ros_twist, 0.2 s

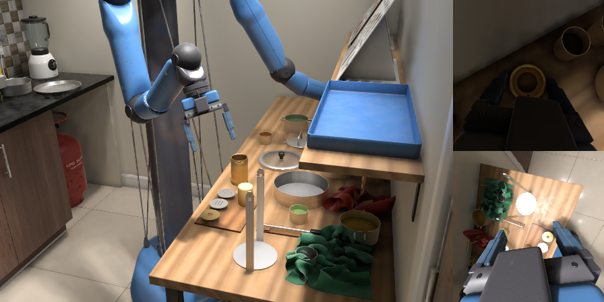R 507 -140 306, 42 7 -91, -36 -90 -24, 94. L 371 646 22, 58 1 -82, 0 -100 -1, 81. Base. Camera 1414 -647 740, -78 47 -41, 53 85 -2

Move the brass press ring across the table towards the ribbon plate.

right_twist: {linear: {x: 0.000, y: 0.000, z: 0.000}, angular: {x: 0.00, y: 0.00, z: 0.00}}
right_gripper: {position: 0.094}
left_twist: {linear: {x: 0.000, y: 0.000, z: 0.000}, angular: {x: 0.00, y: 0.00, z: 0.00}}
left_gripper: {position: 0.060}
cmd_vel: {linear: {x: 0.000, y: 0.000}, angular: {z: 0.00}}
